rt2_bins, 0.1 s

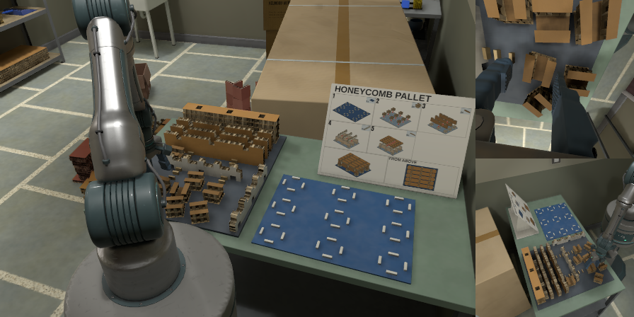R 464 -190 69, 0 0 -100, -50 87 0, 69. Base. Camera -543 114 872, 69 -43 -58, -56 -83 -5

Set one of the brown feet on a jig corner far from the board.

0 129 127 122 128 128 128 60 128 128 128
